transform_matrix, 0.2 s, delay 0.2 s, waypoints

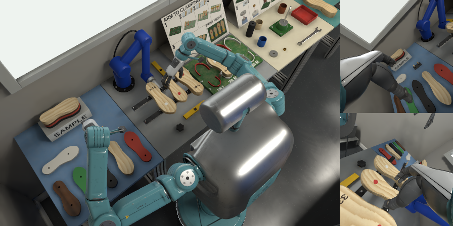R 502 -81 168, 0 0 -100, 0 100 0, 70, tips 15 4 124, 21 88 125, 4 90 126. L 399 390 331, 0 0 -100, -100 0 0, 96, tips 15 12 123, 21 -106 124, 4 -106 125. Base. Camera -130 463 1345, 37 -31 -88, -64 -77 0
right matrix: -1.000 -0.004 -0.004 0.502 -0.004 1.000 0.000 -0.081 0.004 0.000 -1.000 0.168; gripper: 0.070; thumb: 0.015 0.004 0.124; index: 0.021 0.088 0.125; middle: 0.004 0.090 0.126
left matrix: 0.000 -1.000 -0.001 0.399 -1.000 0.000 0.001 0.390 -0.001 0.001 -1.000 0.331; gripper: 0.096; thumb: 0.015 0.012 0.123; index: 0.021 -0.106 0.124; middle: 0.004 -0.106 0.125
base: 0.000 0.000 0.000

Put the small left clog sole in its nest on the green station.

right matrix: -1.000 -0.003 -0.001 0.501 -0.003 1.000 0.004 -0.079 0.001 0.004 -1.000 0.166; gripper: 0.067; thumb: 0.015 0.007 0.124; index: 0.022 0.086 0.125; middle: 0.004 0.087 0.126
left matrix: 0.000 -1.000 -0.001 0.400 -1.000 0.000 0.000 0.390 0.000 0.001 -1.000 0.331
